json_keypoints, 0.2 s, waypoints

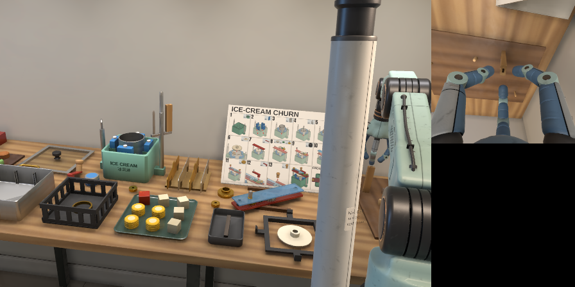R 531 -416 147, 0 -1 -100, 69 -73 1, 36, tips 0 -26 147, 22 13 146, -22 13 147. Base. Camera -418 513 679, 87 -30 -39, -31 -95 5
{"arm": {"points": [531.1, -414.7, 267.0, 512.2, -395.4, 146.8, 550.5, -435.9, 147.2], "thumb": [0.0, -25.6, 146.9], "index": [22.5, 13.2, 146.3], "middle": [-22.4, 13.2, 146.6]}, "base": [0.0, 0.0, 0.000]}

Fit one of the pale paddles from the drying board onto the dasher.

{"arm": {"points": [533.2, -414.0, 262.9, 524.6, -388.6, 142.7, 541.6, -441.5, 143.2], "index": [22.0, 13.0, 146.2], "middle": [-22.4, 13.3, 146.5]}, "base": [0.0, 0.1, 0.000]}
